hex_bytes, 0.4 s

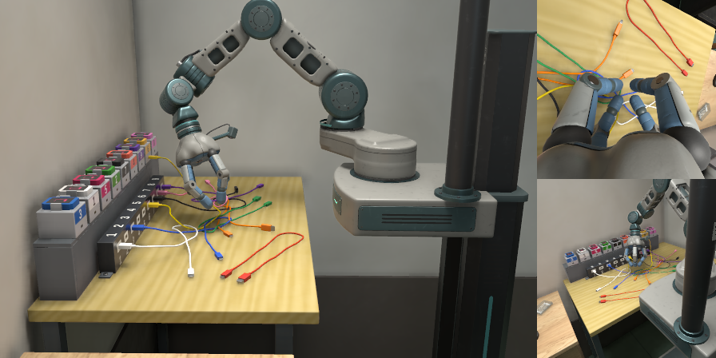R -130 401 1255, 35 87 -36, -62 -7 -78, 23, tips 0 -21 157, 21 0 157, 0 21 157, -21 0 157. Base. Camera 479, 0 27 96, 100 0 0

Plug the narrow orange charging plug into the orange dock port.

85F8368DA7A78F47FEDAE800800800800800800800800800800800800800800800
